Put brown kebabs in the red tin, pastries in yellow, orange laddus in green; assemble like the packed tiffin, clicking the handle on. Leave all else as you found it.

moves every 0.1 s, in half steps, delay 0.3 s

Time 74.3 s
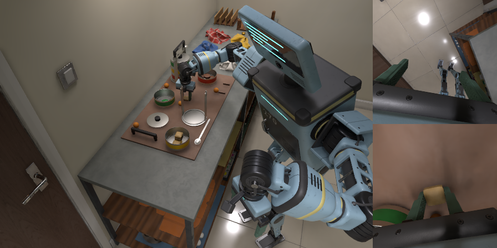C544 R484768587500600500594500465038e558699607 L531684346500600500460500591110e599663334

R500474500
R497446496500500500497
R486434486500498500496
R473434476
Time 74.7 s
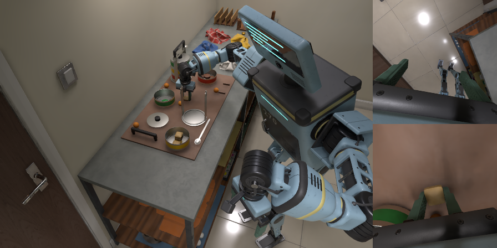C544 R485768587500600500594500465036e558699607 L531685346500600500460500591110e599663334

R455442462
R440454448
R429468440500498500500
R426480436
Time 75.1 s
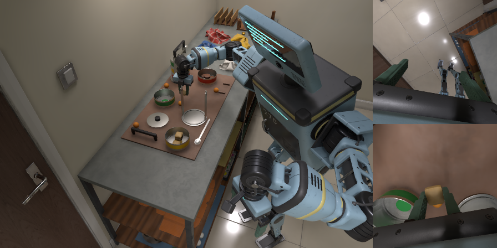C544 R480753583500600500594500466033e556698607 L531684346500600500460500591110e599663334

R422490431
R425496429500498502500e408430445
R429498426e415448440
R438500421500498500500
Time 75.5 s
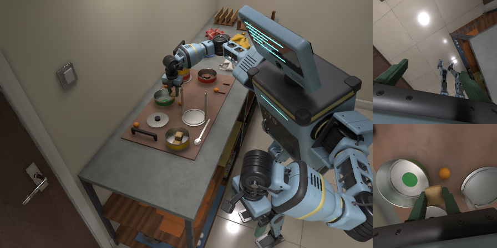C544 R465747570500600500594500467033e538685602 L531684346500600500460500591110e599663334

R450498419
R465498417498498502500e449480447
R483500417e459490456
R497500417500498500500e467488459
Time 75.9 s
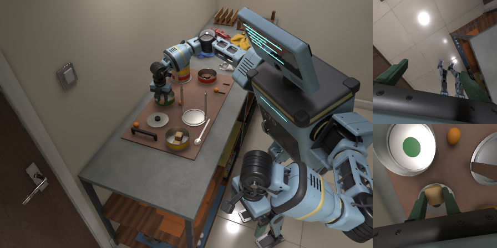C544 R450747552501600501595500468033e518672589 L531684346500600500460500591110e598664334

R510500411e473486462
R524500408500498500500e479486463
R538498408e484486470
R548500410500498502500e485488474
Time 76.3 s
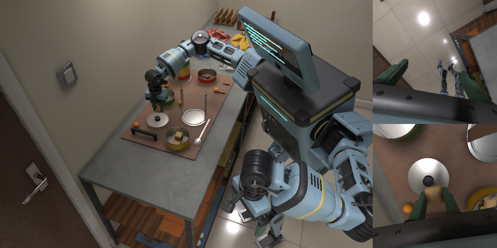C544 R447747534500600500595500470033e508668577 L531684346500600500460500591110e598664334

R554504412
R556502413498498500500
R556504413
R555510417500498500500
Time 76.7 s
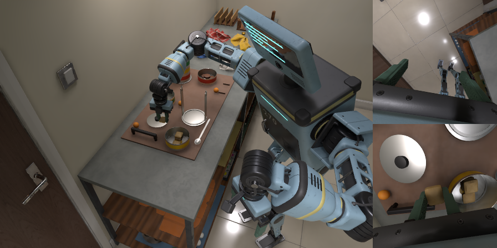C544 R457747513500600501596500471033e504665570 L531685346500600500460500591110e599664334

R545518431500498500500e478498455
R533522450e486510466
R518516474e490510481
Re497500492
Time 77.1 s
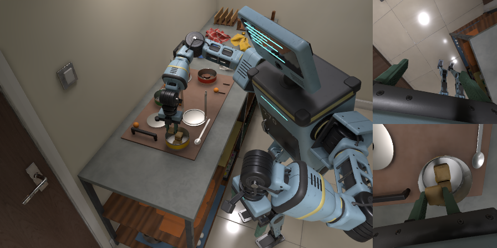C544 R469749495499600501596501472033e499661560 L531684346500600500460500591110e599664334

R500504500
hold
hold
hold
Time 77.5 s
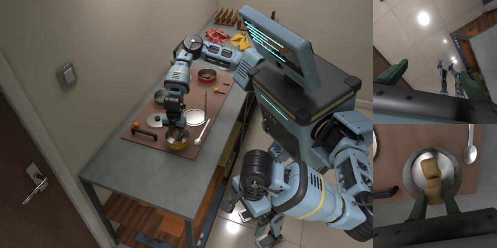C544 R472752490500600500596500472033e497662555 L531685346500600500460500591110e599663334

R500514500
R500530500
R500538500
R500534500
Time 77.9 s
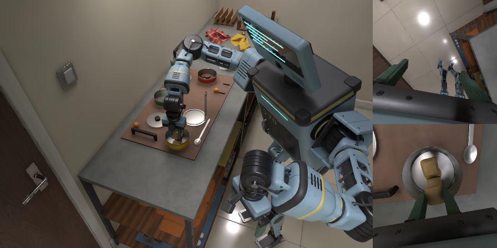C544 R472752490500600500596500472033e497662555 L531684346500600500460500591110e599663334

R500528500
R500520500
R500514500
R500508500500498500513
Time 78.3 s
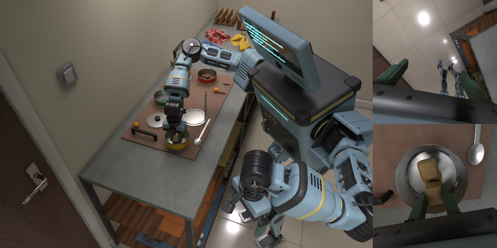C544 R472760490500600500596500472033e496665553 L531685346500600500460500591110e599664334

R500504500
R500502500500500500500
hold
hold
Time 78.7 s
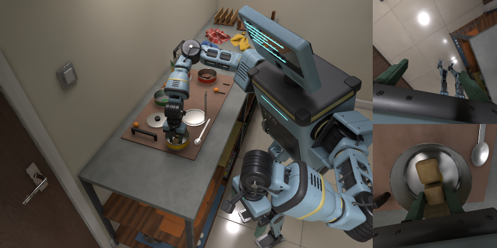C544 R472763490500600500596500473046e495667552 L531684346500600500460500591110e599663334

hold
R500474500
R498450502
R487450508498506500500
R473466521496514499500e511494526
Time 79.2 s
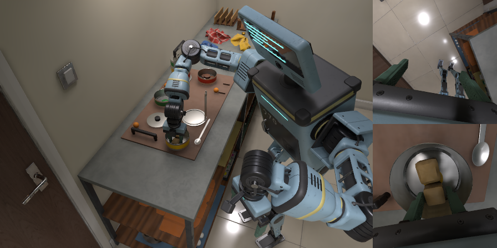C544 R472762490500600500596500473046e495667552 L531685346500600500460500591110e599663334

R449480538494522503500e513508538
R427488551492530503500
R418494558492534503500
R415496559491534505500
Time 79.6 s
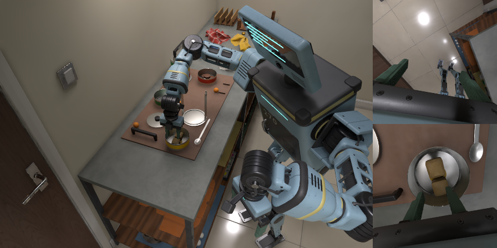C544 R468753493499600498594500466046e497663556 L531684346500600500460500591110e599663334

R415500559491534507500
R415500559493534509500
R415500559493534507500e499522506
R415502559493534507500
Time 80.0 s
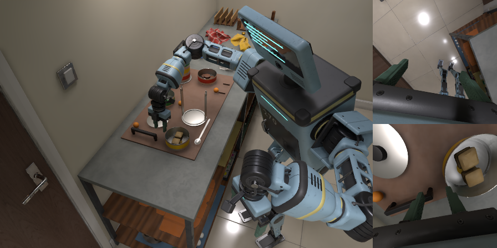C544 R449751505495600492582499443046e500666563 L531684346500600500460500591110e599664334

R415502561493532509500
R416502557495532509500
R431510549497528508500
R447512537497522508500e489512476
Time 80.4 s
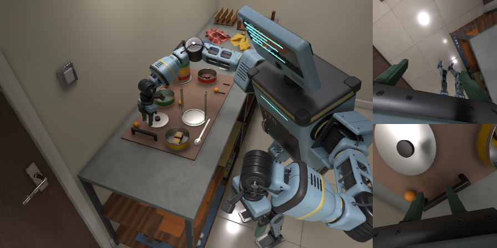C544 R430752518487598488565499424046e500670564 L531685346500600500460500591110e599664334

R471506520499512506500
R489500505
R500502500500500500500
hold
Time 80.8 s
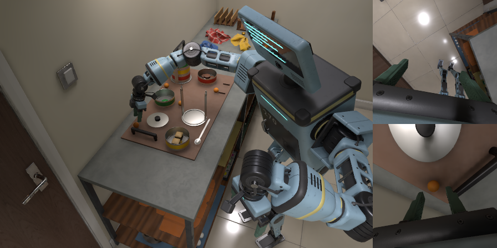C544 R416753528479597488549500413046e497674559 L531684346500600500460500591110e599664334

hold
R496520497
R493540495
R491548495
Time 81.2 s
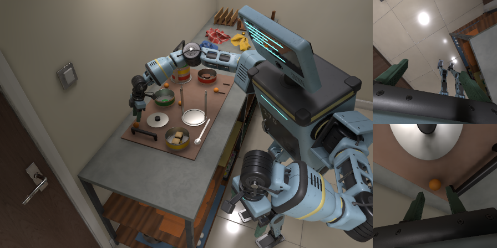C544 R416753528479597488549500413046e497674559 L531685346500600500460500591110e599663334

R488544496500500500497
R493538495500500500496
R494528497
R496516497500500502497
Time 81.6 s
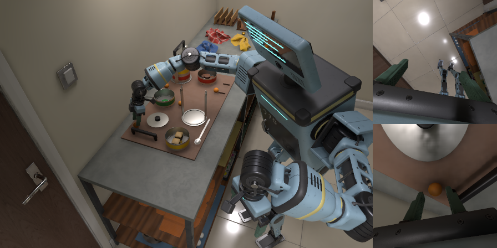C544 R414762527479597488549499413045e495679555 L531685346500600500460500591110e599663334

R496508499
R500504500
hold
hold
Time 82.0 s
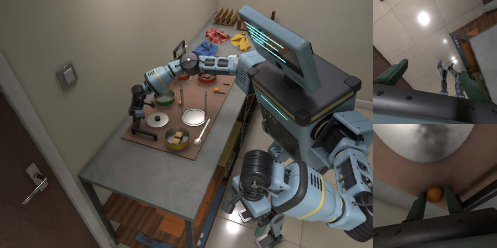C544 R413767527479597488549500413039e494683552 L531684346500600500460500591110e599663334

R500500500500500500497
R500500500500500500496
hold
R500500500500500500497
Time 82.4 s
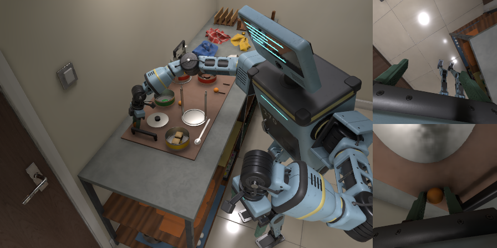C544 R413767527479597488549500413036e494684552 L531684346500600500460500591110e599663334

hold
R500500500500500500497
hold
hold
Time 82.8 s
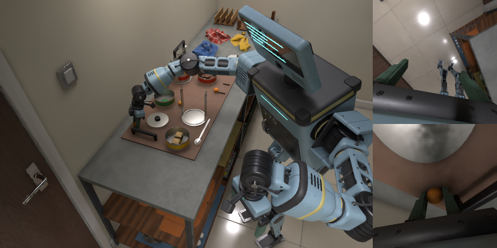C544 R413767527479597488549500413031e494684552 L531684346500600500460500591110e599663334

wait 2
R506476503
R513452510
R521436521
R528436532
R536442547
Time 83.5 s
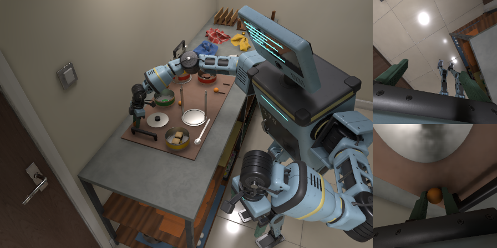C544 R414764527478597488549500413030e494682553 L531685346500600500460500591110e599663334

R542454560
R547466571
R548476577
R550488581500500498500
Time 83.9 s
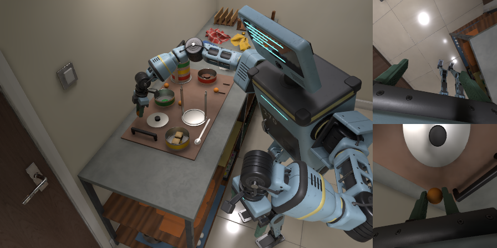C544 R421750536478597488549500413030e500671565 L531685346500600500460500591110e599663334

R549496583e559520570
R549500583
R549502583
R549504583
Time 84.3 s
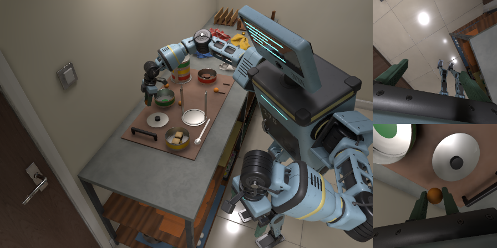C544 R431746553478597488549500413030e512668582 L531685346500600500460500591110e599663334

R548512581
R538520566
R526522544
R513514524
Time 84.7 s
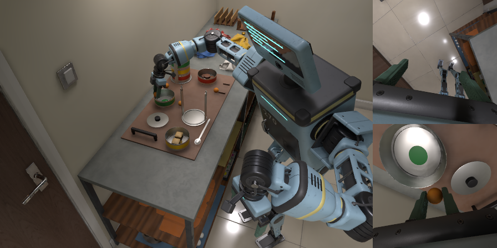C544 R442746572478597488549500413030e526676595 L531684346500600500460500591110e599664334

R503504506
hold
hold
R494522497
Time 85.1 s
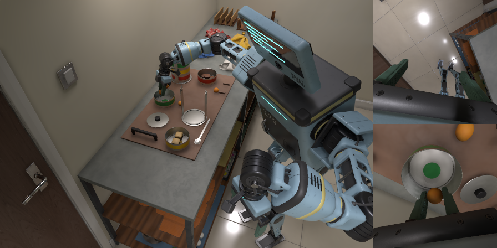C544 R447750581479597488549500413030e534682600 L531684346500600500460500591110e599664334

R491544495
R489554494
R489552494
R491544495
R493532495
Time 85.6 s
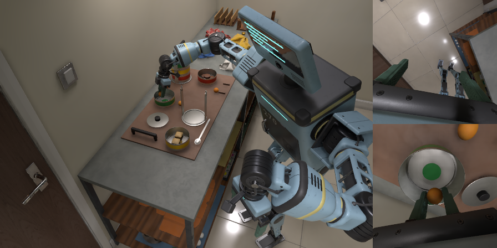C544 R446755580479597488549500413030e531681599 L531684346500600500460500591110e599664334

R496520497
R498508500500500500509
R500502500
hold
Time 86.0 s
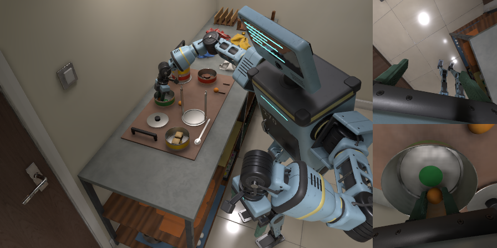C544 R444765579479597488549500413030e525678595 L531684346500600500460500591110e599664334

hold
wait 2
R506476503
R511450506
R517440506500500498500
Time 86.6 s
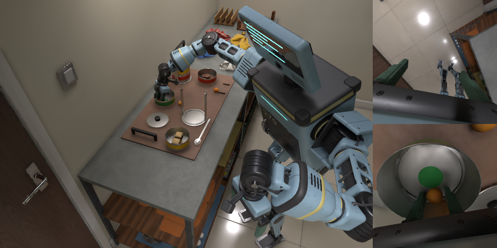C544 R443766578479597488549500413039e524678594 L531684346500600500460500591110e599664334

R526444503501500496500
R551462493505500491500
R581482484508500483507e553540527
R598494479511500479500
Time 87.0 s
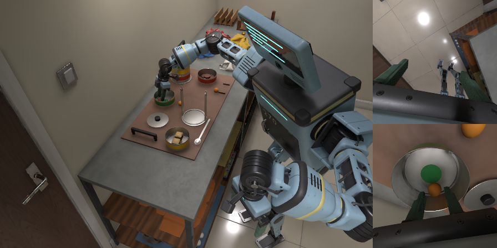C544 R446757580479597489549500413039e530680598 L531684346500600500460500591110e599664334

R600502477511500479500
R586508477509500481500
R567512483508500485500
R538510491
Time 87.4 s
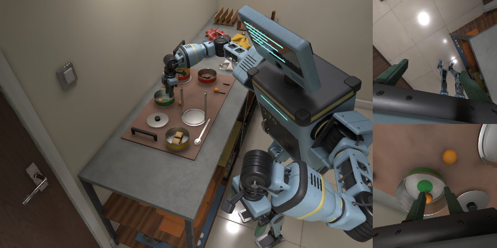C544 R462751577490599494549500413039e541688604 L531684346500600500460500591110e599663334

R512504498501500496500
hold
hold
hold
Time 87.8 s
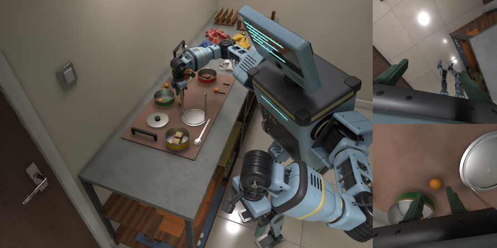C544 R476753574499600500549500413046e547693605 L531685346500600500460500591110e599664334

R500500498
hold
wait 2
R500520500
R500542500
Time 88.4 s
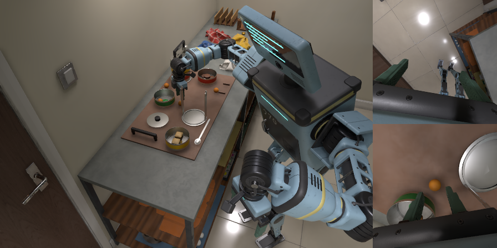C544 R476753573500600500549500413046e547693605 L531684346500600500460500591110e599663334

R500550500
R500546500500500500497
R500538500
R500528500500500500497
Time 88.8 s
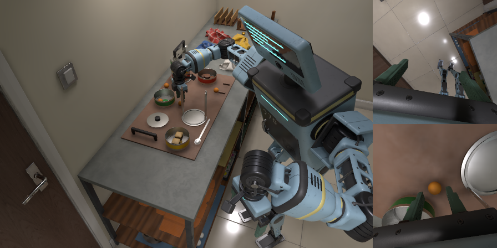C544 R476759573500600500549500413046e546693605 L531684346500600500460500591110e599663334

R500516500
R500508500500500502497
hold
hold
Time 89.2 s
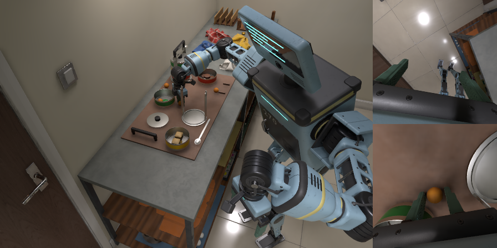C544 R476767573500600500548500413040e544691605 L531684346500600500460500591110e599663334

hold
R498500500500500500497
hold
R500500500500500500497
